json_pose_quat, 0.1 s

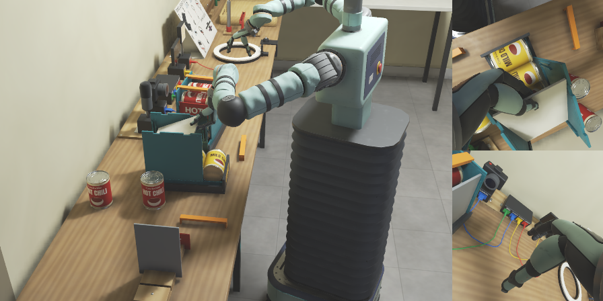R 528 -205 271, 0 0 -100, 100 0 0, 81, tips 13 -10 103, 18 89 104, 3 90 105. L 428 350 227, 62 70 -36, 35 17 92, 0, tips 13 -34 105, 18 -45 105, 4 -45 105. Base. Camera -451 1794 1177, 39 -75 -53, -89 -46 -1
{"right": {"position": [0.528, -0.205, 0.271], "rotation": [0.001, -0.707, -0.707, 0.001], "gripper": 0.081, "thumb": [0.013, -0.010, 0.103], "index": [0.018, 0.089, 0.104], "middle": [0.003, 0.090, 0.105]}, "left": {"position": [0.428, 0.350, 0.227], "rotation": [0.160, 0.350, 0.747, 0.542], "gripper": 0.000, "thumb": [0.013, -0.034, 0.105], "index": [0.018, -0.045, 0.105], "middle": [0.004, -0.045, 0.105]}, "base": [0.000, 0.000, 0.000]}

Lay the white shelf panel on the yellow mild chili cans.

{"left": {"position": [0.431, 0.350, 0.195], "rotation": [0.182, 0.336, 0.735, 0.560], "thumb": [0.019, -0.077, 0.074], "index": [0.015, -0.017, 0.087], "middle": [0.004, -0.029, 0.095]}}
